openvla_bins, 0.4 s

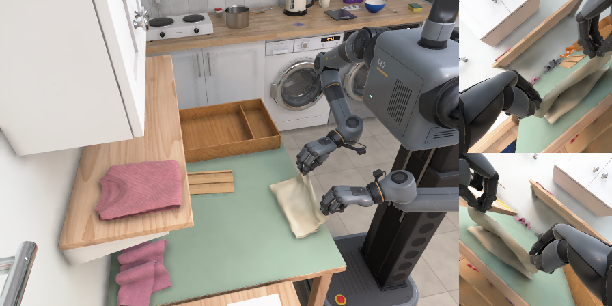R 272 62 1138, -43 81 40, -80 -13 -58, 0, tips 17 44 121, 24 56 124, 6 56 124, -13 52 121. L 304 177 1001, -47 68 56, 88 36 31, 0, tips 17 -48 120, 24 -56 124, 6 -48 121, -14 -43 56. Base. Camera 1699, -5 -77 -64

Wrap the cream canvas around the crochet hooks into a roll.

146 135 139 117 112 141 1 128 129 127 128 128 128 128 128 128 128 128 128 146 135 141 130 119 148 0 128 128 128 128 128 128 128 128 128 128 128 128 128 128 128
